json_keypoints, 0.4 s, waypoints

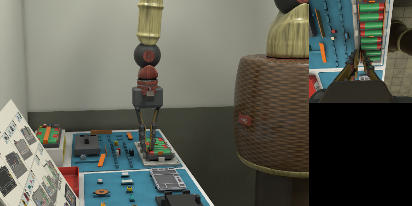R 461 -148 880, -1 0 -100, -97 26 1, 12. Base. Camera 1009 1130 1270, -40 -90 -18, -91 41 0
{"arm": {"points": [462.3, -147.4, 999.5, 477.0, -152.0, 879.5, 446.0, -143.8, 879.6]}, "base": [0.0, 0.0, 0.000]}

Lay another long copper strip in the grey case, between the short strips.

{"arm": {"points": [462.3, -151.7, 1008.5, 476.9, -155.9, 888.3, 445.8, -148.4, 888.6]}, "base": [0.1, 0.0, 0.000]}
